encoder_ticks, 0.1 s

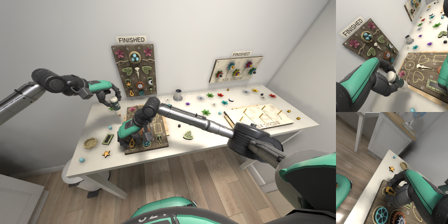R joints 50 23 -63 103 66 -68 -22, 383 83 40, -1 1 -100, 6 100 1, 21, tips 16 28 124, 24 63 126, 6 65 125, -10 41 61, -21 40 55. L joints 58 53 -51 107 69 -56 4, 544 139 160, 14 -12 -98, -75 64 -19, 28, tips 15 -25 124, 24 -68 125, 6 -68 125, -10 -43 56, -22 -42 51. Torso joints 302. Base. Head -12 42. Camera 111 -17 498, 68 -15 -72, -21 -98 1
2618,2308,1327,3218,2798,1277,1802,21,16,28,124,24,63,126,6,65,125,-10,41,61,-21,40,55,2703,2655,1470,3260,2834,1410,2094,28,15,-25,124,24,-68,125,6,-68,125,-10,-43,56,-22,-42,51,302,0,0,2048,1911,2528

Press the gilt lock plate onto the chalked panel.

2610,2310,1325,3230,2751,1283,1871,6,16,31,124,23,61,125,6,64,125,-10,41,62,-21,40,56,2703,2655,1470,3261,2834,1410,2094,13,15,-34,122,23,-65,125,6,-64,124,-10,-43,55,-21,-41,52,302,0,0,2048,1911,2526
